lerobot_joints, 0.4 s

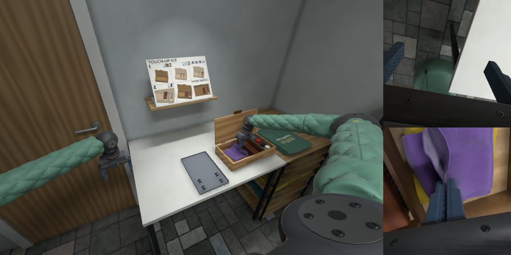R joints 55 82 -79 76 104 -65 -3, 633 -819 75, 3 21 -98, 15 97 21, 3. L joints 74 20 -87 90 75 -87 -121, 787 -65 162, 0 0 -100, -18 -98 0, 110. Torso joints 802. Base. Head -35 32. Camera 137 -59 782, 69 -48 -54, -57 -82 0
{"right_j1.pos": 55.3, "right_j2.pos": 81.7, "right_j3.pos": -79.3, "right_j4.pos": 76.3, "right_j5.pos": 104.3, "right_j6.pos": -65.3, "right_j7.pos": -2.8, "right_grip.pos": 2, "left_j1.pos": 74.3, "left_j2.pos": 20.4, "left_j3.pos": -87.4, "left_j4.pos": 90.1, "left_j5.pos": 74.8, "left_j6.pos": -86.6, "left_j7.pos": -120.5, "left_grip.pos": 100, "t1.pos": 801.6, "forward.pos": 0.0, "left.pos": 0.0, "turn_left.pos": 0.0, "pan.pos": -35.0, "tilt.pos": 32.1}

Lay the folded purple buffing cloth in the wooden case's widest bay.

{"right_j1.pos": 56.7, "right_j2.pos": 80.9, "right_j3.pos": -82.5, "right_j4.pos": 72.2, "right_j5.pos": 109.0, "right_j6.pos": -64.7, "right_j7.pos": -7.9, "right_grip.pos": 0, "left_j1.pos": 74.3, "left_j2.pos": 20.4, "left_j3.pos": -87.4, "left_j4.pos": 90.2, "left_j5.pos": 74.8, "left_j6.pos": -86.7, "left_j7.pos": -120.5, "left_grip.pos": 100, "t1.pos": 801.0, "forward.pos": 0.0, "left.pos": 0.0, "turn_left.pos": 0.0, "pan.pos": -34.9, "tilt.pos": 32.1}
